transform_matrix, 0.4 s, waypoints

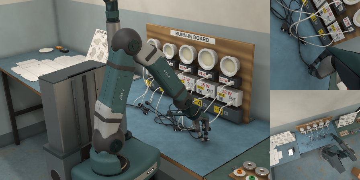R 173 433 29, 24 1 -97, -5 100 -1, 4, tips 16 33 124, 16 59 126, 7 45 63. Base. Camera 899 -713 802, -65 66 -38, 73 68 -5
matrix: -0.970 -0.050 0.238 0.173 -0.050 0.999 0.006 0.433 -0.238 -0.006 -0.971 0.029; gripper: 0.004; thumb: 0.016 0.033 0.124; index: 0.016 0.059 0.126; middle: 0.007 0.045 0.063
base: 0.000 0.000 0.000

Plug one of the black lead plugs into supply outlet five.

matrix: -0.969 -0.040 0.243 0.180 -0.038 0.999 0.011 0.433 -0.243 0.001 -0.970 0.016; gripper: 0.000; thumb: 0.016 0.043 0.121; index: 0.018 0.048 0.122
base: 0.000 0.000 0.001
